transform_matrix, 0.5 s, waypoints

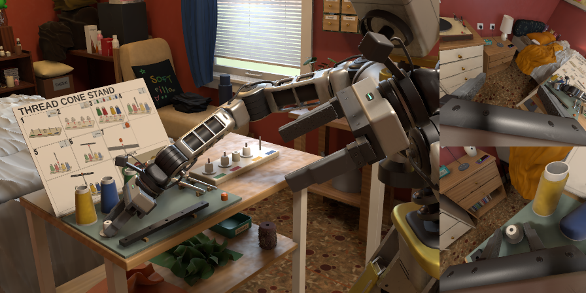R 663 -108 829, 72 19 -67, 26 -97 0, 46. L 299 381 1184, 88 -9 -46, -3 -99 12, 110. Base. Camera 371 958 1407, 2 -94 -34, -100 -1 -4
right matrix: 0.647 0.256 0.719 0.663 0.171 -0.967 0.190 -0.108 0.744 0.000 -0.669 0.829; gripper: 0.046
left matrix: 0.469 -0.032 0.883 0.299 0.094 -0.992 -0.086 0.381 0.878 0.123 -0.462 1.184; gripper: 0.110
base: 0.000 0.000 0.000

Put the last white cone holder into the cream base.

right matrix: 0.646 0.256 0.719 0.663 0.171 -0.967 0.191 -0.108 0.744 0.000 -0.668 0.829; gripper: 0.000
left matrix: 0.469 -0.033 0.883 0.299 0.094 -0.992 -0.086 0.381 0.878 0.123 -0.462 1.184
